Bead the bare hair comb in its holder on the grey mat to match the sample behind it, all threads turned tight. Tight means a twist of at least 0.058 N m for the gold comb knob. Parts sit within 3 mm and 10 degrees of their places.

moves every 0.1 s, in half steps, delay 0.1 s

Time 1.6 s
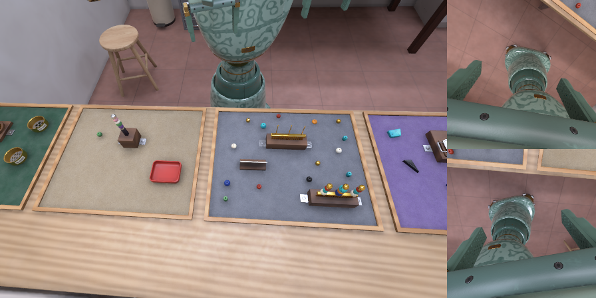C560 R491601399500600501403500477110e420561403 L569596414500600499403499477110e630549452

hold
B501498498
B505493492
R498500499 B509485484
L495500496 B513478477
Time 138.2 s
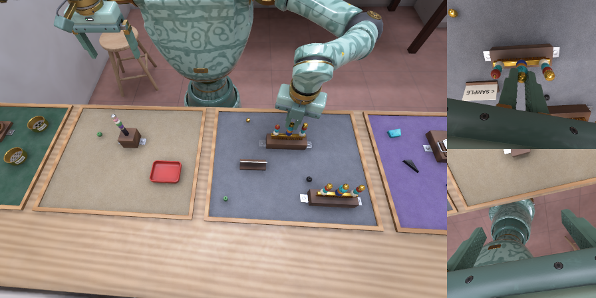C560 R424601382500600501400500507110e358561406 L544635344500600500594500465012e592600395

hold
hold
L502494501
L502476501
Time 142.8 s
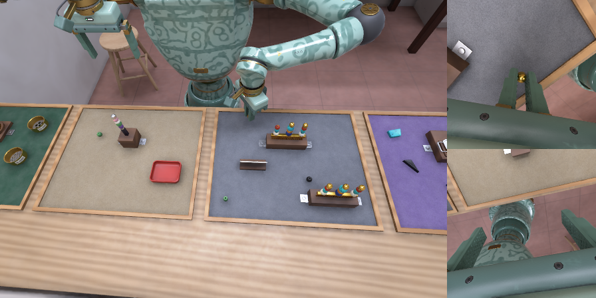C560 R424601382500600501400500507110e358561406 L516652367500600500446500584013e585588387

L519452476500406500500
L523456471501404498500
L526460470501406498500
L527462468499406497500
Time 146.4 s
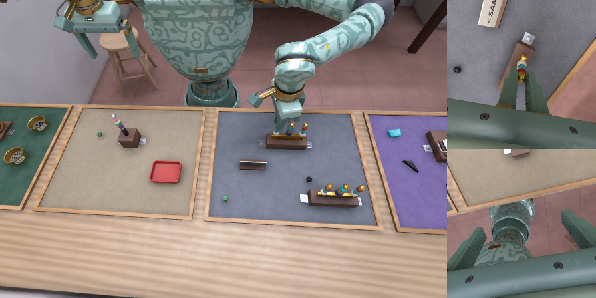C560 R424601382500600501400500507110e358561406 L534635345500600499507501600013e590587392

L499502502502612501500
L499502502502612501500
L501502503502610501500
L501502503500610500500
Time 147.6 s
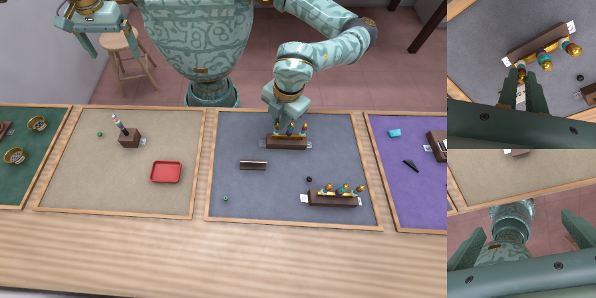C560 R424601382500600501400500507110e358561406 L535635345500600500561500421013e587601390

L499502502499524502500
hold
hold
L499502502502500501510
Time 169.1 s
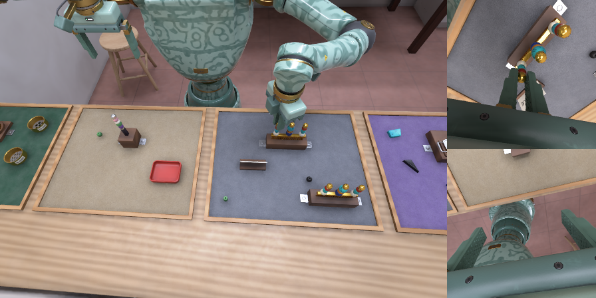C560 R424601382500600501400500507110e358561406 L535635345500600499536499407012e587602390

L500500500502498501510
hold
hold
hold
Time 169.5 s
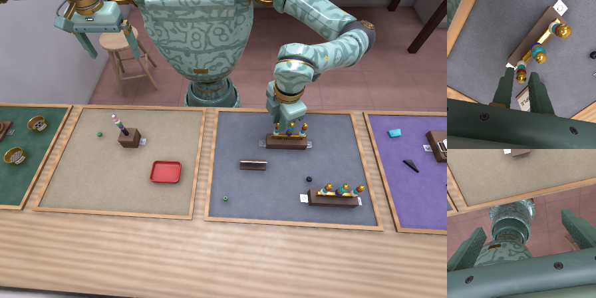C560 R424601382500600501400500507110e358561406 L535635345499600500537500407022e587602390

L499498502498494499500
L499498502499456497500
L502500501501416498500
L502500501500400500500
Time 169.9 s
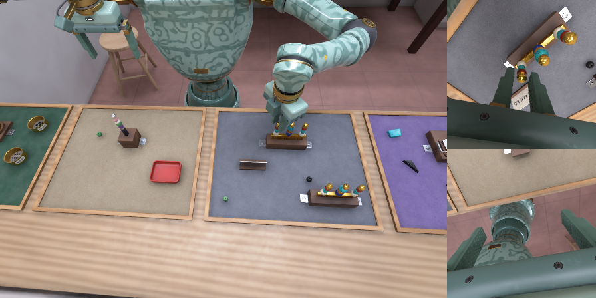C560 R424601382500600501400500507110e358561406 L535635345500600500557500418022e587601390

L499498502500396500500
L499498502498396499500
L500498500498396499500
L500498500500396500500
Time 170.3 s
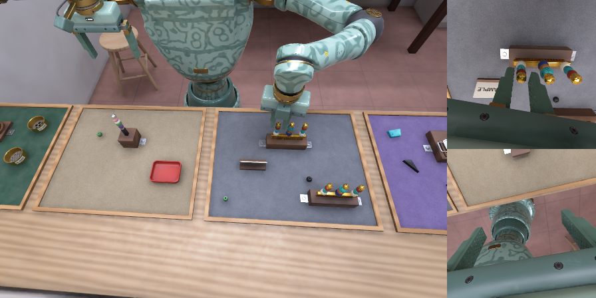C560 R424601382500600501400500507110e358561406 L535635345500600500599500483022e589595391

L500498500500396500500
L499500502498396499500
L499500502498396499500
L501498503500396500500
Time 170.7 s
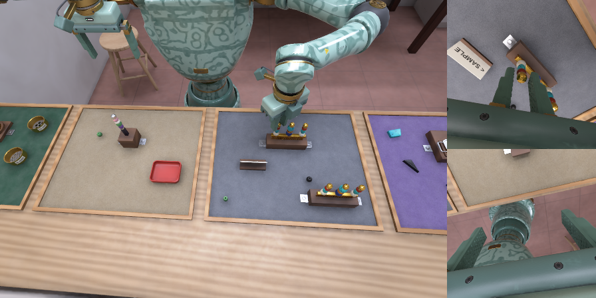C560 R424601382500600501400500507110e358561406 L534635345500600499581500558022e589590391

L501498503500396500500
L500498500500396500500
L500498500500396500500
L499498502501396498500
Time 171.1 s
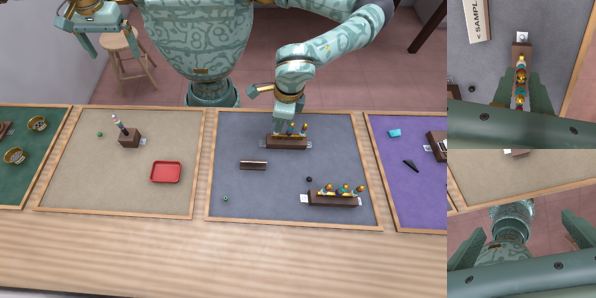C560 R424601382500600501400500507110e358561406 L534635345500600500515500599022e590586392

L499498502501398498500
L500498500500398500500
L500500500498396499500
L499500502498396499500
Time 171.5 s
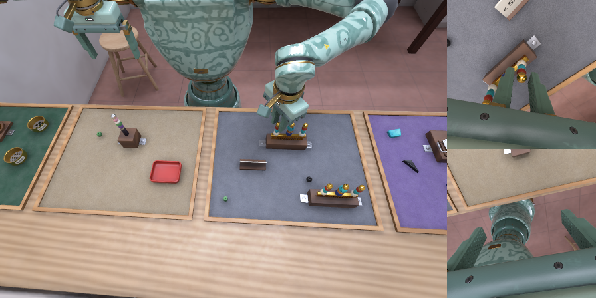C560 R424601382500600501400500507110e358561406 L534635345500600500440500580022e589581392

L499498502500396500500
L500498500500396500500
L500498500498396499500
L499498502498396499500
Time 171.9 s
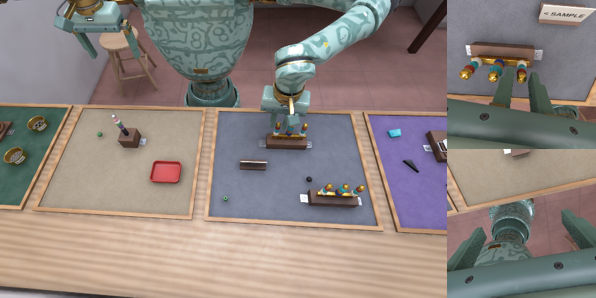C560 R424601382500600501400500507110e358561406 L534635345500600500401500514022e589577392

L499498502500396500500
L500498500500396500500
L500498500500404500500
L501498503500440500500
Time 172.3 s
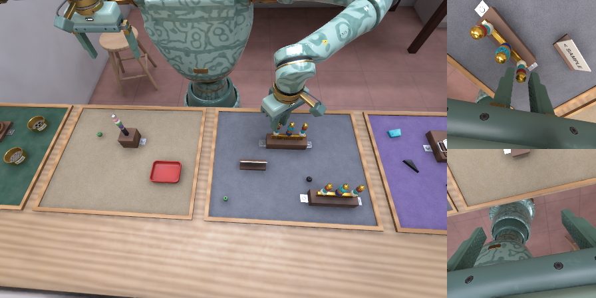C560 R424601382500600501400500507110e358561406 L534635345500600500420500439022e588573392

L501500503
hold
L500500500500500500500
hold
L499498502500500500478
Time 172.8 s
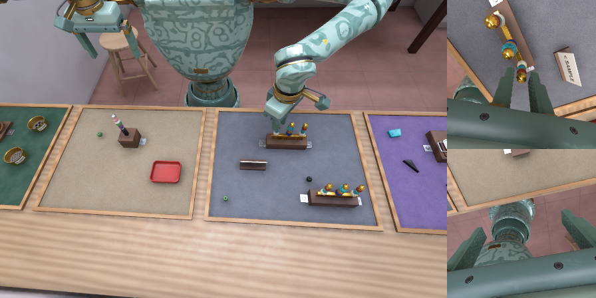C560 R424601382500600501400500507110e358561406 L534635345500600500432500426022e588571393

hold
hold
hold
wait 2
L500500500500508500500
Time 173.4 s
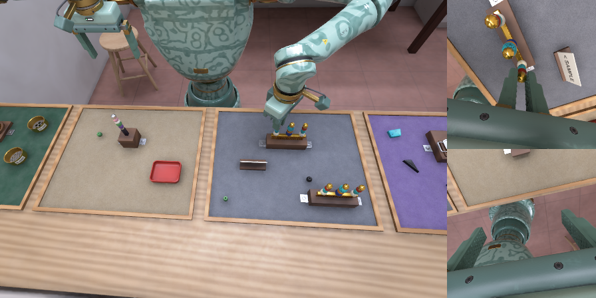C560 R424601382500600501400500507110e358561406 L534635345500600500432500426013e588571393

L500500500500546500500
L500500500500584500500
L500500500500600500500
L499500502499604502500
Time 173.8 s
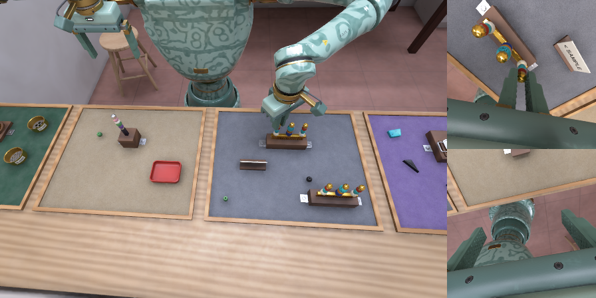C560 R424601382500600501400500507110e358561406 L534635345500600500412500453013e588573392

L499500502499606502500
L499500502500606500500
L500500500502606501500
L502500501502604501500
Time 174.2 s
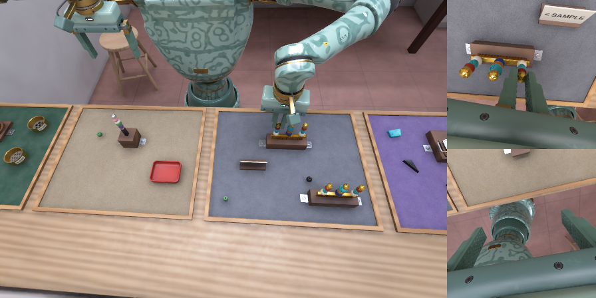C560 R424601382500600501400500507110e358561406 L534635345500600500408500540013e589579392

L501500503500604500500
L501500503500606500500
L502500501502606501500
L500500500502604501500
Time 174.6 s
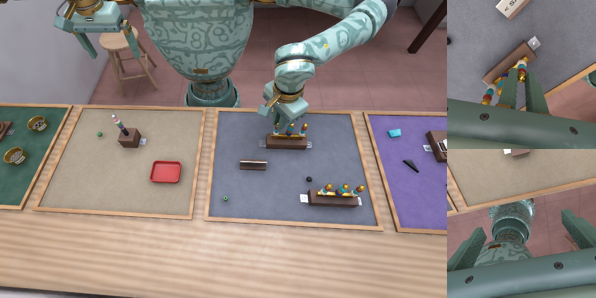C560 R424601382500600501400500507110e358561406 L534635345500600499456501590013e590583392

L499500502502604501500
L499500502500606500500
L501500503500606500500
L501500503502604501500
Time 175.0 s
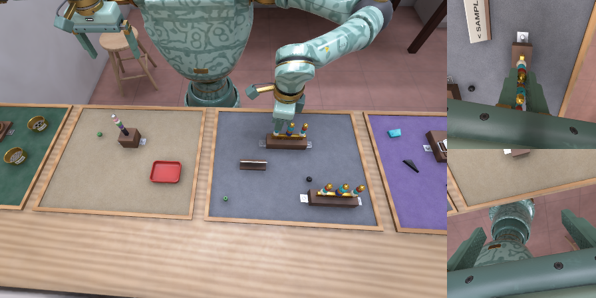C560 R424601382500600501400500507110e358561406 L534635345500600500534500594013e590588391

L501500503502604501500
L499500502502606501500
L499500502500606500500
L500502500500606500500
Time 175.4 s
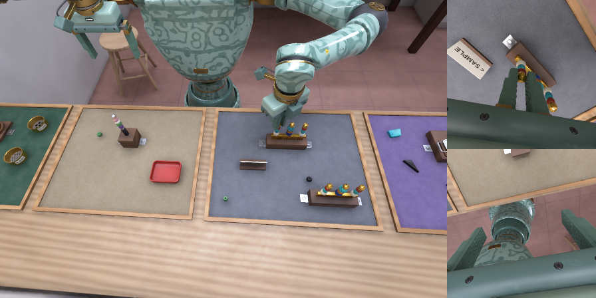C560 R424601382500600501400500507110e358561406 L535635345500600500595500532013e589594391

L500502500500606500500
L500502500502598501500
L499502502502560501500
L499500502500522500500
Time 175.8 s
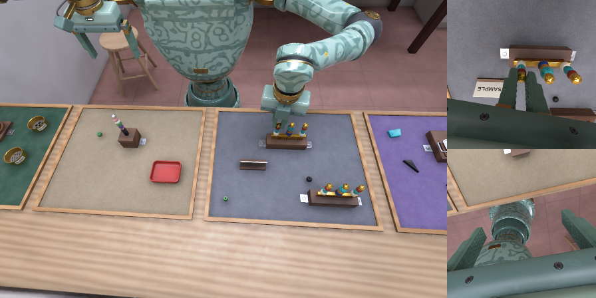C560 R424601382500600501400500507110e358561406 L535635345500600500594500466013e588597391

hold
hold
L500500500499530502500
L500500500499556502500
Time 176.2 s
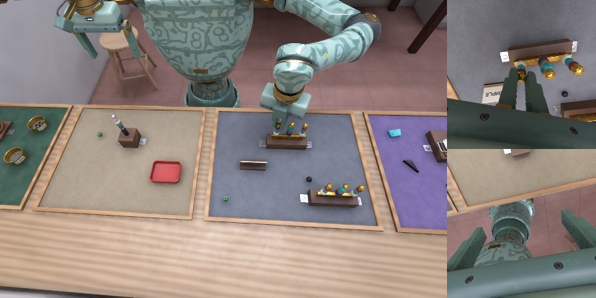C560 R424601382500600501400500507110e358561406 L535635345500600500590500457013e588598390

L502500501500542500500
hold
hold
hold
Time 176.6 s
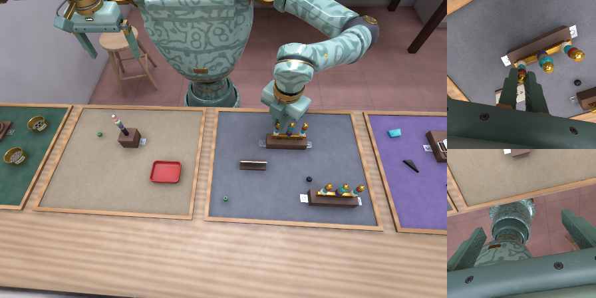C560 R424601382500600501400500507110e358561406 L535635345500600500575500434012e588600391

L500500500500500500524
hold
L499500502
hold
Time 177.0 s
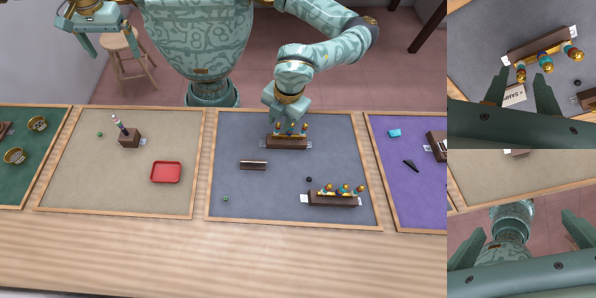C560 R424601382500600501400500507110e358561406 L535635345500600500575500434036e588600391

L499488502
L500468500
L501442503
L501416509
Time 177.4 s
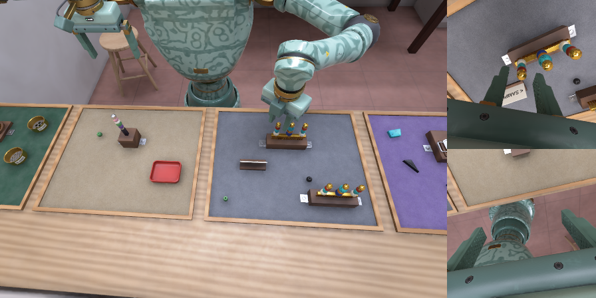C560 R424601382500600501400500507110e358561406 L535631345500600500575500434036e588595390

L501406522e507424505
L504410541e514418519
L504428547e517428527
L504452541e512450523
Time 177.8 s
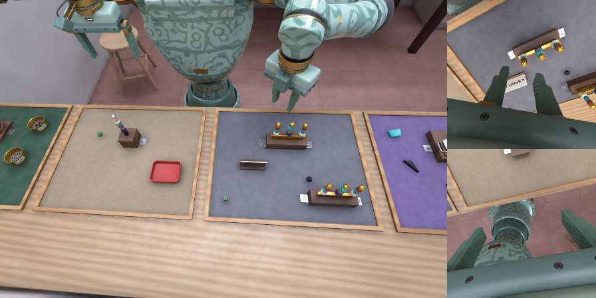C560 R424601382500600501400500507110e358561406 L535614350500600499575500434036e589582392

L502476527
L502490512
hold
hold
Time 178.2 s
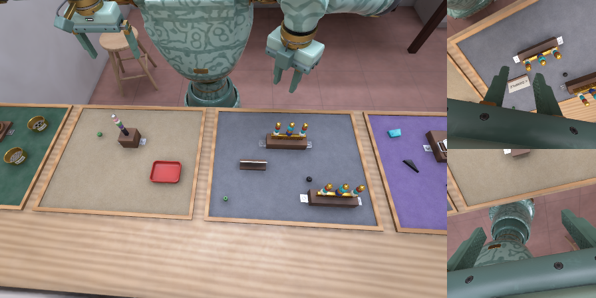C560 R424601382500600501400500507110e358561406 L535607356500600499575500434036e592576395

hold
hold
hold
L499500502
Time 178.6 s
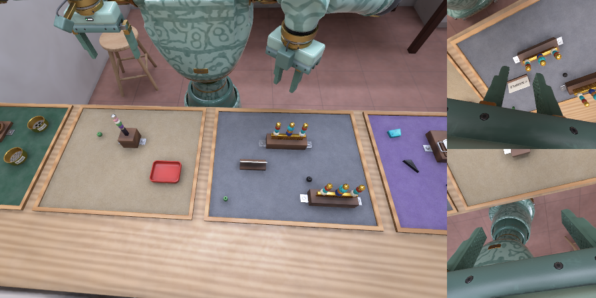C560 R424601382500600501400500507110e358561406 L536607356500600500575500434036e592576395

hold
hold
hold
